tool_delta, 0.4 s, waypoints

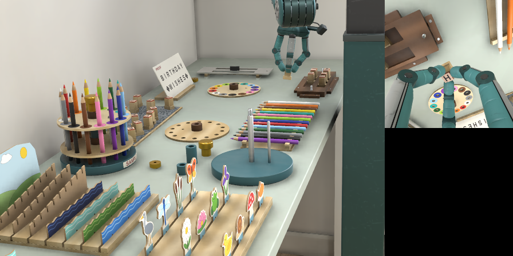R 254 428 1819, -15 98 -9, -93 -17 -32, 14, tips 0 -16 152, 10 6 151, -16 9 152. Base. Camera 515, -2 31 95, 100 6 0

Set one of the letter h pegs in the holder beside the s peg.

R489410489510486512487t500510495i495498498m513495494 B500500500
